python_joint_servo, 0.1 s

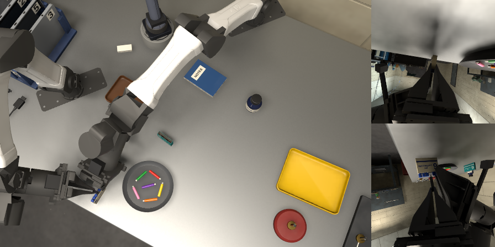R joints -31 10 117 57 28 -95, 376 -336 74, 43 78 -46, -88 48 -1, 6. L joints 65 67 37 24 100 7, 367 -310 30, 49 -64 -59, 80 60 1, 9. Camera 555 -162 934, -27 13 -95, 41 91 1
right.servo_j([-0.537, 0.176, 2.039, 0.992, 0.480, -1.661])
right.gripper.move(0.006)
left.servo_j([1.141, 1.165, 0.639, 0.412, 1.746, 0.117])
left.gripper.move(0.009)

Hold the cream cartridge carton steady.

right.servo_j([-0.537, 0.180, 2.050, 0.971, 0.480, -1.660])
right.gripper.move(0.004)
left.gripper.move(0.006)
